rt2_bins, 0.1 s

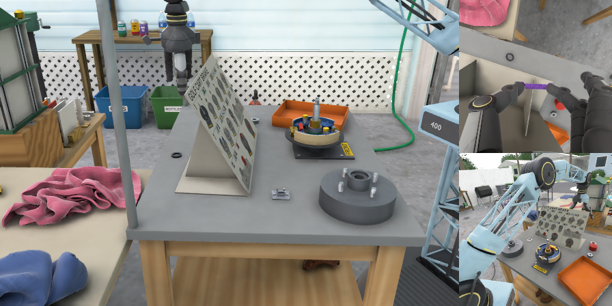R 797 -477 193, 0 0 -100, -23 -97 0, 43, tips 0 -35 176, 30 95 176, 0 32 178, -30 103 173. Base. Camera 1135 708 555, -35 -83 -44, -92 39 -1

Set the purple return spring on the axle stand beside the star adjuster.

0 125 130 139 128 129 143 208 128 128 128 128 128 128 128 128 128 128 130 127 128 128 128
